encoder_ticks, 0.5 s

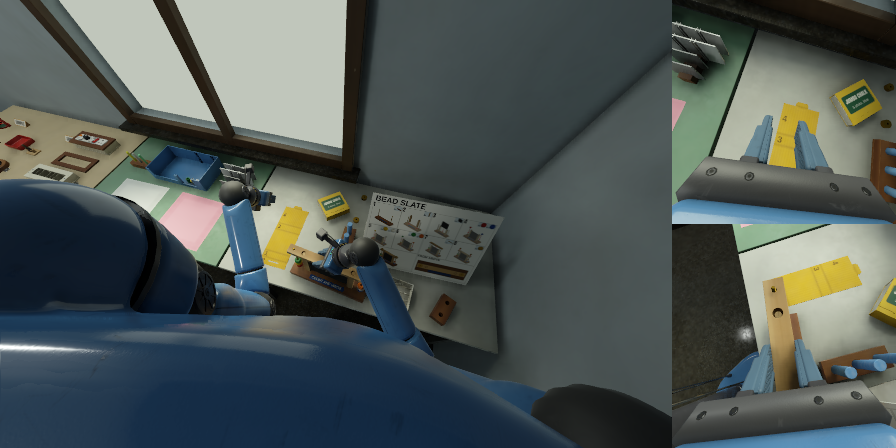R joints -44 -1 115 22 -86 144, 335 146 175, 6 58 -81, 99 -11 0, 31. L joints 32 2 114 15 -85 156, 507 412 187, 57 5 -82, 9 -100 0, 33. Torso joints 739. Base. Camera 94 19 868, 48 14 -87, 29 -96 0
1550,2034,3362,2302,1075,3684,31,2409,2075,3346,2217,1082,3824,33,739,0,0,2048

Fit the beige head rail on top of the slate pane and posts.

1550,2031,3357,2302,1081,3682,0,2409,2075,3346,2217,1082,3824,33,739,0,0,2048
